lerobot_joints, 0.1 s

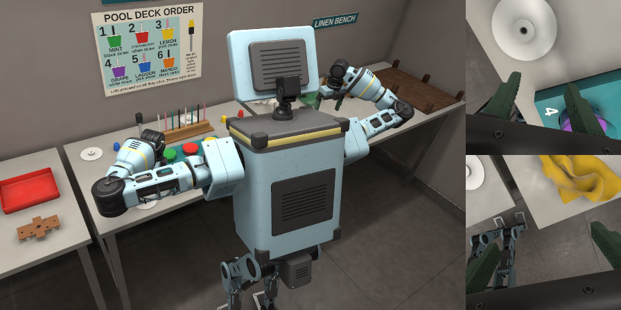R joints 143 85 -97 124 107 -109 41, 332 -413 264, 0 0 -100, 0 -100 0, 110. L joints 132 99 -117 139 -96 88 -72, 281 406 92, 1 -1 -100, 92 -39 1, 54. Torso joints 457. Base. Camera -726 571 1086, 69 -34 -64, -38 -92 9
{"right_j1.pos": 142.5, "right_j2.pos": 85.1, "right_j3.pos": -96.8, "right_j4.pos": 123.7, "right_j5.pos": 106.8, "right_j6.pos": -109.3, "right_j7.pos": 41.2, "right_grip.pos": 100, "left_j1.pos": 132.0, "left_j2.pos": 99.1, "left_j3.pos": -117.5, "left_j4.pos": 138.7, "left_j5.pos": -96.4, "left_j6.pos": 87.8, "left_j7.pos": -72.5, "left_grip.pos": 49, "t1.pos": 456.7, "forward.pos": 0.0, "left.pos": 0.0, "turn_left.pos": 0.0}

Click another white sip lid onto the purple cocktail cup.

{"right_j1.pos": 142.4, "right_j2.pos": 85.1, "right_j3.pos": -96.9, "right_j4.pos": 123.7, "right_j5.pos": 106.7, "right_j6.pos": -109.2, "right_j7.pos": 41.2, "right_grip.pos": 100, "left_j1.pos": 131.2, "left_j2.pos": 105.5, "left_j3.pos": -119.8, "left_j4.pos": 134.5, "left_j5.pos": -100.8, "left_j6.pos": 86.9, "left_j7.pos": -81.8, "left_grip.pos": 49, "t1.pos": 457.2, "forward.pos": 0.0, "left.pos": 0.1, "turn_left.pos": 0.0}
